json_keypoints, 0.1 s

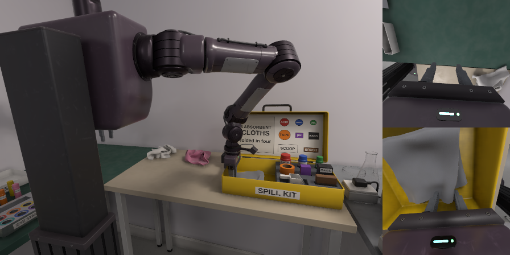R 359 -356 29, 1 0 -100, -99 14 -1, 36. L 430 308 182, 0 0 -100, 100 -10 0, 50. Base. Camera -461 -422 450, 94 27 -22, 27 -96 -5
{"right": {"points": [358.3, -355.6, 148.6, 387.0, -359.9, 28.8, 331.2, -351.7, 28.4]}, "left": {"points": [429.2, 307.8, 302.1, 464.4, 304.4, 182.2, 394.8, 311.3, 182.0]}, "base": [0.0, 0.0, 0.000]}

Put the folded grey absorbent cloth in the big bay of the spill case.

{"right": {"points": [358.2, -355.7, 147.5, 384.8, -359.6, 27.5, 331.6, -351.8, 27.5]}, "left": {"points": [429.4, 307.7, 302.2, 464.6, 304.1, 182.3, 395.0, 311.1, 182.1]}, "base": [0.0, -0.1, 0.000]}
